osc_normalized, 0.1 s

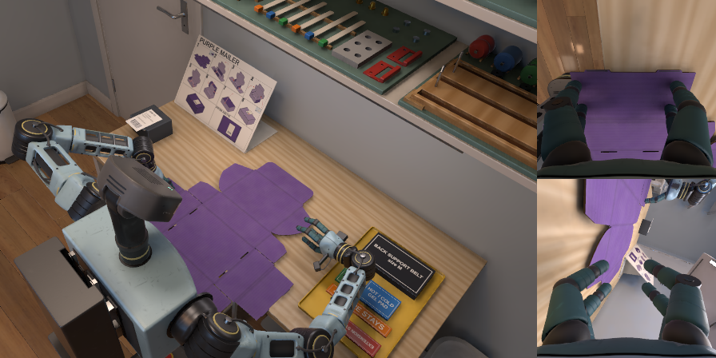R 578 -77 873, 3 97 -26, -30 26 92, 45, tips 19 -30 131, 19 30 131, -19 30 131, -19 -30 131. L 336 403 796, 8 0 -100, 100 5 8, 112, tips 19 65 132, 19 -67 131, -19 -67 131, -19 65 132. Base. Camera -184 -556 2031, 52 45 -73, 72 -69 8

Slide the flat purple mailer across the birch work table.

[0.000, 0.000, 0.000, 0.000, 0.000, 0.000, 0.20, 0.000, 0.000, 0.000, 0.000, 0.000, 0.000, 0.000, 0.000, 0.000, 0.000, 0.000, 0.000, -0.005, 0.000, 0.009, 0.009, -0.100, 0.001, -0.80, 0.000, 0.000, 0.000, 0.000, 0.000, 0.000, 0.000, 0.000, 0.000, 0.000, 0.000, 0.000, 0.000, 0.000, 0.000]
